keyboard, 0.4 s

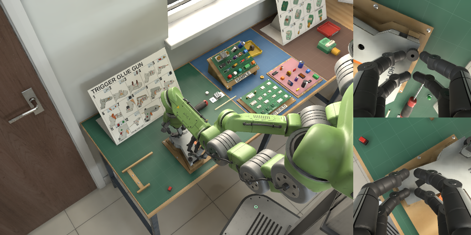R 68 1191 670, -53 85 -6, -12 0 99, 6, tips 18 -11 147, 18 10 146, -18 11 147, -18 -11 147. L -13 1197 786, 4 100 6, -85 0 53, 20, tips 18 19 147, 18 -17 147, -18 -9 143, -18 9 143. Base. Camera 2009, 0 81 58, 100 0 0

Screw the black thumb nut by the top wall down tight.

L> a15 q50 z9 thumb 0 2 0 index 0 -4 0 middle 0 -11 3 ring 0 11 3
